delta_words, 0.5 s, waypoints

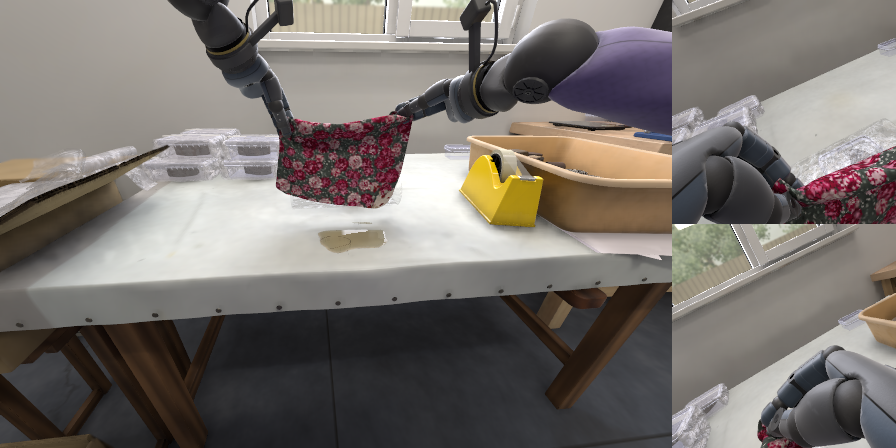R 119 28 465, -78 39 48, 52 1 85, 0, tips 18 39 106, 26 42 107, 7 42 107. L -86 52 451, 34 94 5, 13 1 -99, 0, tips 16 -35 105, 26 -41 107, 7 -41 107. Head -6 27. Camera 987, 0 47 89, 100 0 0

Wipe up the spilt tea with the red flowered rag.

R left 1 down 3 near 1t504533480i500477483m500486491 L right 1 down 12 away 1t506468481i500523483m500514491
